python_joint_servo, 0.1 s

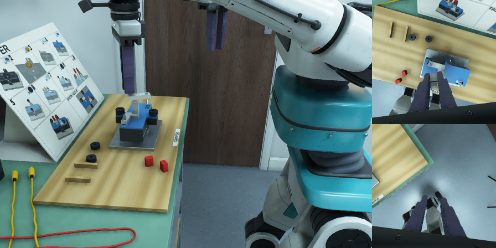R joints 117 76 -91 132 -68 104 100, 301 -301 209, 0 0 -100, -66 -75 0, 31. L joints 113 8 -109 73 -64 83 86, 504 17 173, 0 0 -100, 44 -90 0, 17. Torso joints 371. Base. Camera 278 780 469, 9 -89 -45, -99 -11 3
right.servo_j([2.044, 1.330, -1.593, 2.301, -1.189, 1.816, 1.738])
right.gripper.move(0.031)
left.servo_j([1.972, 0.140, -1.899, 1.281, -1.115, 1.445, 1.501])
left.gripper.move(0.017)
torso.move(0.371)
base.move(0.000, 0.000, 0.000)

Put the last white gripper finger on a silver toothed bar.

right.servo_j([2.044, 1.330, -1.592, 2.301, -1.188, 1.816, 1.739])
left.servo_j([2.000, 0.049, -1.933, 1.211, -1.051, 1.433, 1.912])
left.gripper.move(0.000)
